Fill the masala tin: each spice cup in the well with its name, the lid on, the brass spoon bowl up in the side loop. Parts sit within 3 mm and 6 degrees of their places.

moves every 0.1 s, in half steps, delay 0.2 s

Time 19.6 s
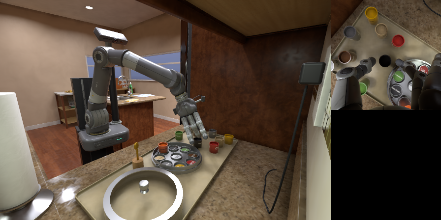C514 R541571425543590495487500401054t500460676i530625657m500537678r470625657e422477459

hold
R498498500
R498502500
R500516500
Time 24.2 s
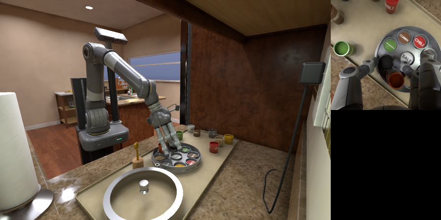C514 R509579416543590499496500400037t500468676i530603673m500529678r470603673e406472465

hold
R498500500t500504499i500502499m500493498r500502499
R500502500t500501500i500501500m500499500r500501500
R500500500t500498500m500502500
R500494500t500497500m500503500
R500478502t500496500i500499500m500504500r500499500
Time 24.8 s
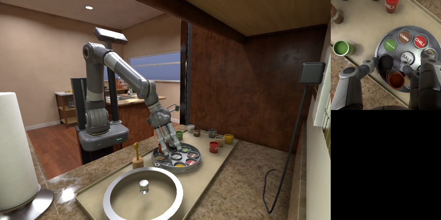C514 R509580416543590499496500400038t500468676i530604673m500529678r470604673e406472465

R502460506498500500500t500496500i500500501m500504500r500500501
R514450527496502500500i500507496r500506496
R528452552496502500500t500497500i500514490m500504500r500514490
R540464575494502502500t500497500i500514490r500515489
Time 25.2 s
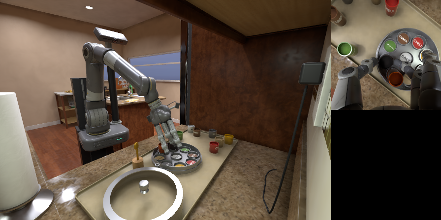C514 R510575417543590498496500400046t500464676i530603673m500533678r470603673e404471467

R545482586492504503500i500509493r500512491
R550492592490504503500i500507494r500510492
R550496592490504503500i500505496
R550498592490504503500i500506495r500504496
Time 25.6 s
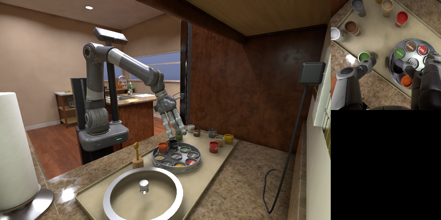C514 R517567431542590493493495400052t500461676i530615666m500537678r470618663e403470473

R548502592490504503500r500502498
R550502592492504503500i500505496
R550502592492504501500i500505496
R545506584492504501500i500505496
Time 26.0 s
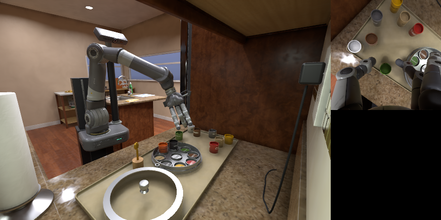C514 R528567452539591484490487401053t500461676i530617664m500537678r470623658e409471474

R536512573494504501500i500505495
R526516550
R516518529498500500500i500503497
R505516512i500505496
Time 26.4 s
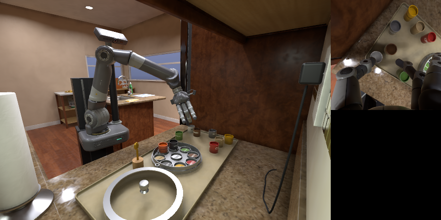C514 R538568470537590478487482403053t500461676i530622660m500537678r470624657e420474474

R502510504
R500504500i500504496
Ri500501499
hold
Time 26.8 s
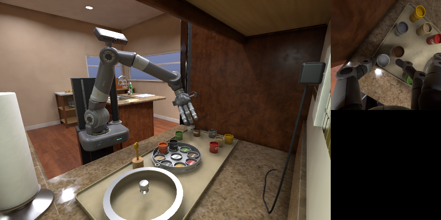C514 R540572474537590477487481403053t500461676i530624658m500537678r470624657e423475474

hold
R500518498
R500536500
R500538500
R500528500t500503500m500497500
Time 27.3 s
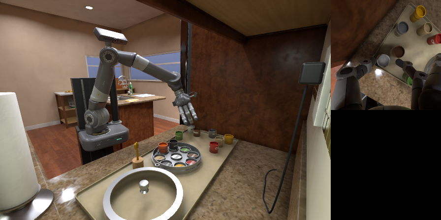C514 R540573474537590477487481403053t500461676i530625657m500537678r470624657e424475474

R498520500i500499501m500495499r500499501
R500514502t500503500i500499500m500497500r500501500
R500510500t500510500i500500499m500495500
R500506500t500505500i500501499m500496500
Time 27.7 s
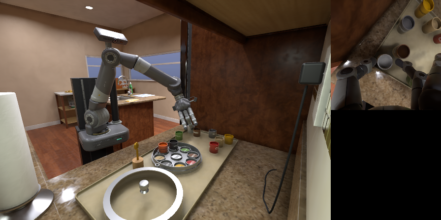C514 R541580474537590477487481403050t500462676i530625657m500535678r470624657e426476473

R500504500t500505500m500495500
R500504500t500501500m500498500
R500502500t500504499i500496503m500493498r500499501
R500496500t500507498i500493506m500488497r500495504
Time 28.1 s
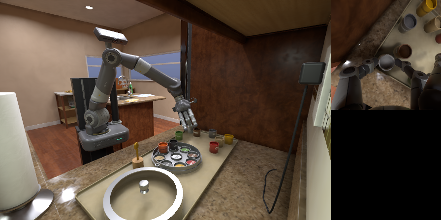C514 R541582474537590477487481403042t500467676i530625656m500532678r470624658e427477473

R498478500t500509497i500493506m500486496r500491508
R498458496t500510498i500492506
R495438486500504500500i500492506m500487497r500492506
R490430473500508500500t500509498i500492506r500492506
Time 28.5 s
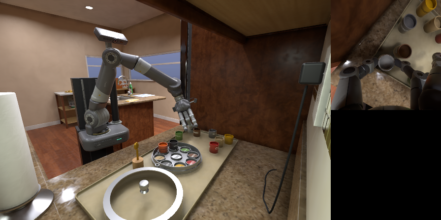C514 R541580474537590477487481403039t500468676i530620661m500530678r470620661e426476474

R482440447500512500500i500492505r500492505
R471458422500516502500i500492505r500493505
R466478411500518502500i500492505r500496503
R464490407500518500500i500492505r500496502
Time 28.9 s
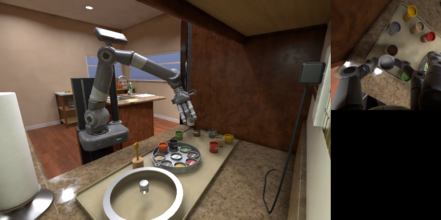C514 R538567467536590475482481404039t500468676i530611668m500530678r470610669e420474474

R464496405500520500500i500492504r500501499
R466500405500520500500i500493503
R466500407500520500500
R464500407498522500500i500496502
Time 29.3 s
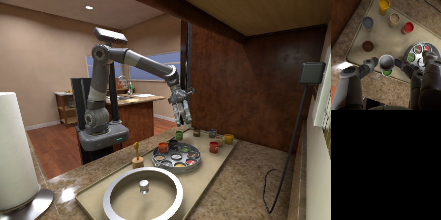C514 R530564447532590471468481407039t500468676i530601674m500530678r470602674e414472473

R464498407498520500500
R466500407500520502500
R466500405500520502500
R466504407498518500500
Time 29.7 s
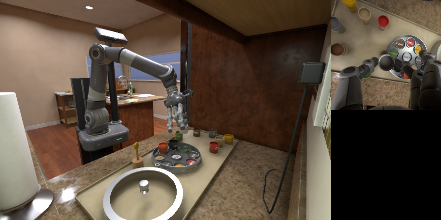C514 R522564426527590466454481413039t500468676i530595676m500530678r470603673e412472471

R467506416498514500500
R472510428500510500500
R482514449500508500500
R490518471
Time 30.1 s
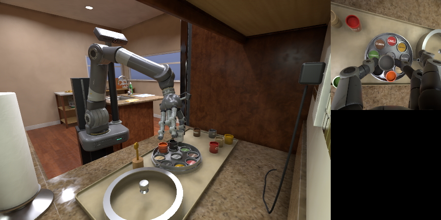C514 R515565406522590463444481420039t500468676i530594676m500530678r470603673e412473468

R495514486498502500500
R498510496
hold
hold
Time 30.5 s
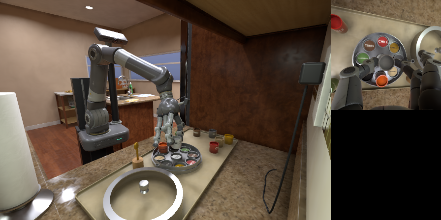C514 R512568398521590462441481422039t500468676i530594676m500530678r470603673e414473465

R500500500
hold
R500502500
R500516502
R502532502
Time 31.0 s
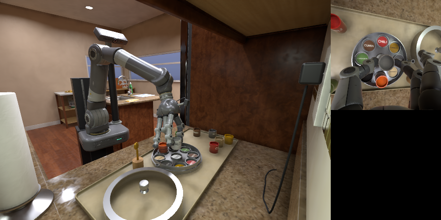C514 R512569398521590462440481422039t500468676i530594676m500530678r470603673e414473465

R502538502
R500532500e505506488
R500522500
R500518500
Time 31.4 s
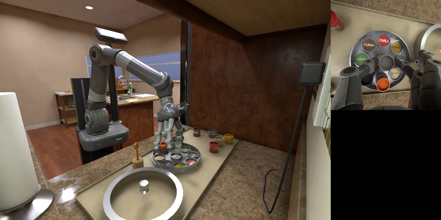C514 R512575399520590462441481422039t500468676i530594676m500530678r470603673e416474464

R500516502
R498512500
R498508498
R500504500
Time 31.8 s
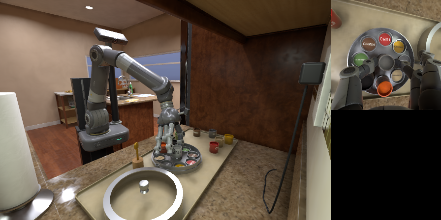C514 R512579399520590462441481422039t500468676i530594676m500530678r470603673e417475462

R500502500
R500500500
hold
hold
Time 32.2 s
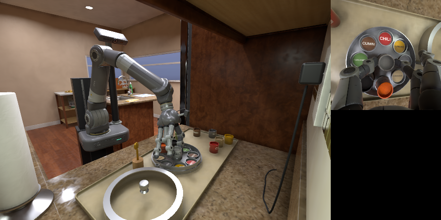C514 R512580399521590462440481422039t500468676i530594676m500530678r470603673e417475462

R500500500t500505499m500493499r500503499
R500502500t500501500m500499500r500501500
R500500500t500498500m500501500
R500494500t500497500m500502500r500499501
R500476500t500496500m500503500
R504456504500498498500t500496500i500502499m500503500r500501499
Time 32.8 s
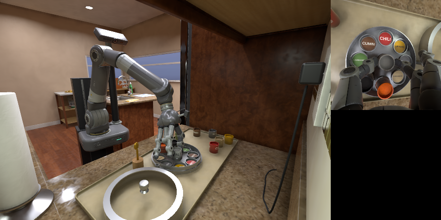C514 R512581399521590462440481422041t500467676i530594676m500532678r470604673e417475462

R525446514500496498500i500507497r500505497
R550446526500492496500t500496500i500517491m500502500r500512492
R575460536499488494500i500519489m500502500r500516488
R586478543498488494500i500519487r500512491
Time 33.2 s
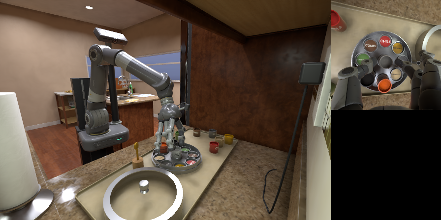C514 R515572400522590462441481421048t500463676i530596676m500535678r470604673e415474463

R592494546497486492500i500514490r500509492
R596500548499484492500i500510492m500501500r500509492
R594500546499484490500i500506495r500505496
R594500546499484490500i500503497r500508493
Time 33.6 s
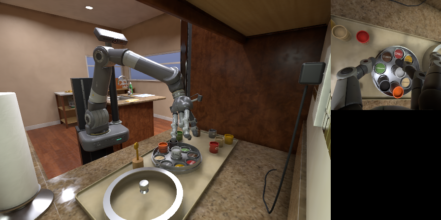C514 R533567409530588464448483416052t500461676i530618662m500537678r470617664e422477462

R594500548499482490500r500505496
R594500546499482490500r500504497
R592500546499484490500
R592502546499486490500e551532490
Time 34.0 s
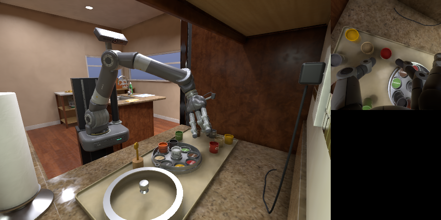C514 R554567419539586468458485410053t500461676i530624658m500537678r470624658e433482460

R588506545499488490500e551536492
R577512536499490492500
R555516528499492494500
R533516515
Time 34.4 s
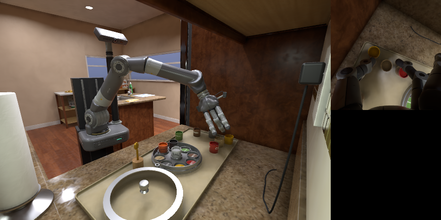C514 R575567429547584472467487407053t500461676i530624657m500537678r470624657e446490458

R514514505502498496500
R504512502
hold
hold
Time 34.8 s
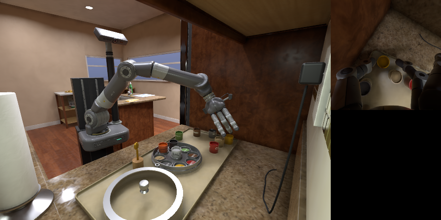C514 R583571434550582474470488405053t500461676i530624657m500537678r470625657e452495458

hold
R500518500
R502534500
R504538502
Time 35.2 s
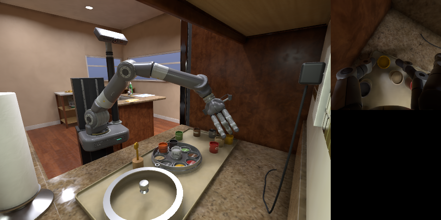C514 R583572434551582474470488405053t500461676i530624657m500537678r470625657e452495458

R502530502t500501500m500499500
R498520500t500504499i500499501m500494499r500498501
R498514500t500504500i500501500m500496500r500501500
R500510500t500511500m500490500
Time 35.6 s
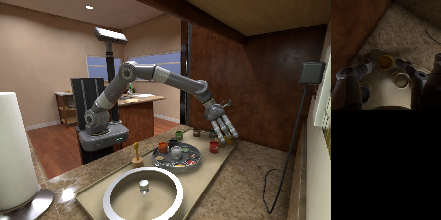C514 R584579434551582474470488405053t500461676i530624657m500537678r470624657e454496458

R500506500t500503499i500499501m500496499r500500501
R500504500t500502500i500499500m500497500r500500501
Rt500502499i500501499m500496499
Rt500506499i500499500m500491498r500497502
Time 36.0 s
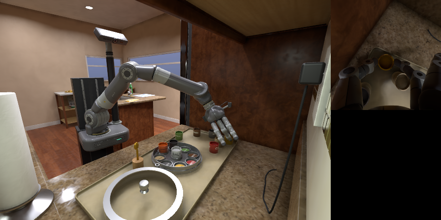C514 R584581434551582474470488405041t500466676i530623659m500531678r470625657e454497458

R500496500t500510498i500496503m500486496r500493506
R500478500i500493506r500491507
R498454498500502500500i500494505r500492506
R485434489500508500500i500496503r500494504
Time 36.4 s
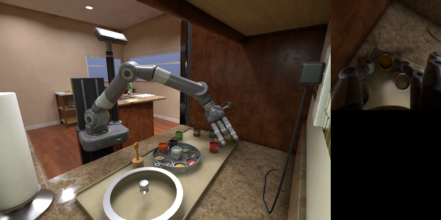C514 R584581434551582474470488405039t500467676i530616665m500529678r470617663e454497458

R470426478500516500500i500496503
R448438460500522500500i500497502r500501500
R429460446500528502500
R418482437498532502500
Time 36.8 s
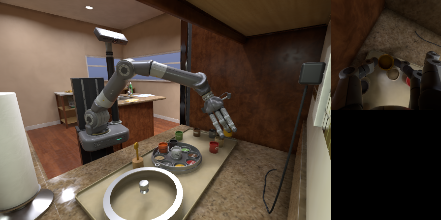C514 R579567431549582470463488408038t500468676i530610669m500529678r470605672e450493460

R416494437498534500500i500499501r500499500
R416498437500536500500i500498501r500496502e462476503
R416500435500536502500
R416502433500538502500i500499500r500494503
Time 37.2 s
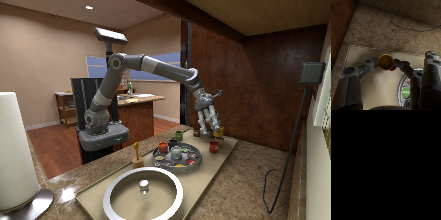C514 R561563417540582459441488420038t500468676i530609670m500529678r470607671e440485463

R418500437500538502500
R418500437500536502500r500495503
R416500433498536502500i500506496r500495502
R416502433498534502500
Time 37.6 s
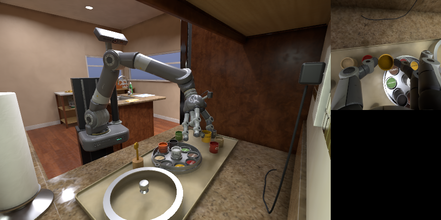C514 R543563402527582450422489439038t500468676i530601674m500529678r470601674e433481463

R418502437500532502500
R423506438500528502500r500498501
R431510446500522500500
R451514462500516500500
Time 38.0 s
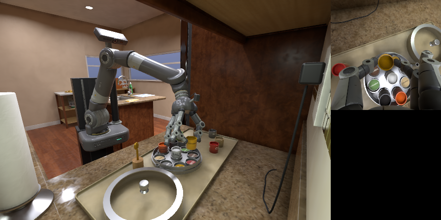C514 R524564388513582445409488460038t500468676i530602674m500529678r470596676e428479464

R470518476500510502500
R487516489
R496512496
R498506500
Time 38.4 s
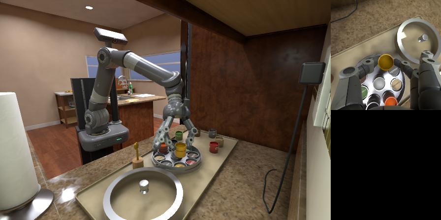C514 R515567380508582444405488470038t500468676i530602674m500529678r470595676e426478462

hold
hold
hold
R500516500
R502534500
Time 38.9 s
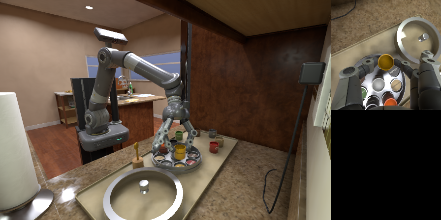C514 R514568380507582444405488470038t500468676i530602674m500529678r470595676e427478462

R502538500
R500530500
R498524500
R500518500
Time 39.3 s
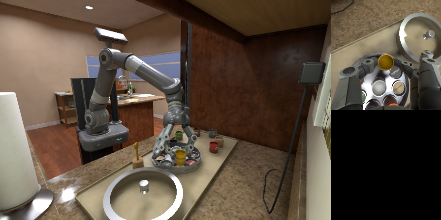C514 R515575380507582444406488470038t500468676i530602674m500529678r470595676e429479461

R500514500
R500510500
R500508500
R500506500
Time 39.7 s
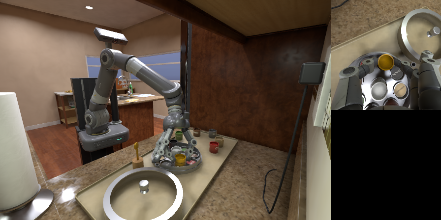C514 R515579380507582444405488470038t500468676i530602674m500529678r470595676e430480461

hold
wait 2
R500502500t500505499i500503498m500493499
Rt500500501i500501500m500499500
Rt500498500m500501500
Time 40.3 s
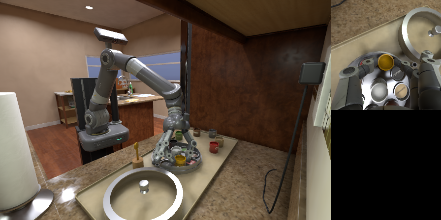C514 R515580380507582444405488470038t500468676i530602674m500529678r470595676e431481461

R500494502t500497500m500503500
R500478502t500496499m500504499
R502462504500498500500m500503500r500502499
R515452513500488500500t500498500i500506496m500502500r500508496
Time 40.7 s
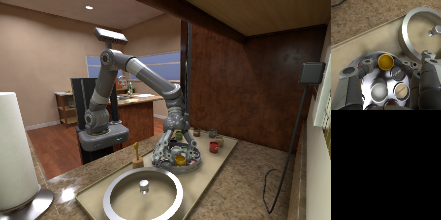C514 R515580380507582444405488470042t500466676i530602674m500531678r470595676e431481461

R530450522500476500500t500497500i500513491m500504500r500517491
R539460529500468500500m500503500r500517490
R543476535500466500500i500512491r500516489
R545488536500466500500i500511491r500513490
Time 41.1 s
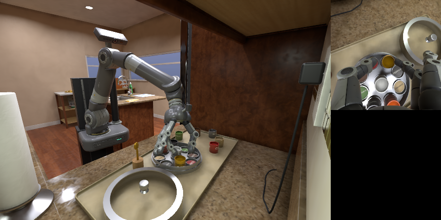C514 R518570383513582445409488461048t500463676i530608670m500535678r470602673e427478462

R547494536500466500500r500511491
R543496533500466498500i500506495
R543498531500466498500i500503497r500504497
R541498533502464498500r500502498
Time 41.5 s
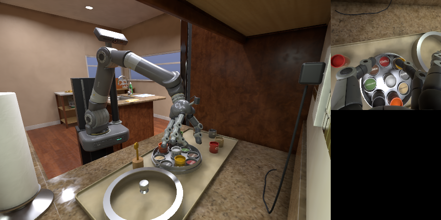C514 R529567391526582449422487439052t500461676i530621660m500537678r470620661e425478463

R543500533502464500500
R543500531500466500500i500501499
R545500532500466500500r500504496e502506476
R545502536502466498500r500505496
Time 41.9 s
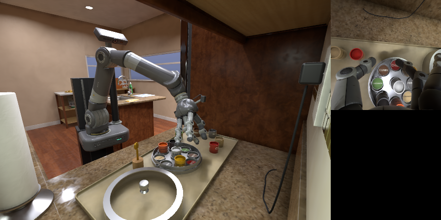C514 R538567398539582458441487420053t500461676i530624657m500537678r470622659e425478461

R547504534502466498500
R549508534502468500500r500504496
R545512532500474500500r500501499
R532514523500482498500
